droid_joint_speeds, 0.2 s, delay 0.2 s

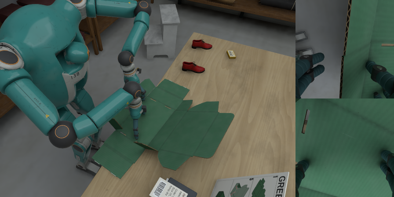R joints 67 36 -58 95 63 -91 -36, 470 -82 818, 7 3 -100, -21 98 1, 124, tips 0 -71 145, 12 69 147, -12 70 146. L joints 83 48 -89 119 -120 71 81, 389 85 811, 20 -6 -98, 95 -25 21, 70, tips 0 45 145, 12 -43 146, -12 -43 146. Torso joints 472. Base. Camera 721 -621 1674, -23 62 -75, 94 34 -1

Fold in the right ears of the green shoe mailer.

[-0.01, 0.03, -0.02, 0.09, 0.01, 0.00, -0.09, 0.13, 0.000, 0.000, 0.000, 0.000, 0.006, -0.004, 0.000, 0.000, 0.000, -0.03, -0.07, 0.02, 0.14, -0.10, 0.15, 0.35, 0.44, 0.000, 0.000, 0.000, 0.000, 0.000, 0.000, 0.000, 0.000, 0.000, 0.000, 0.000, 0.000, 0.00]
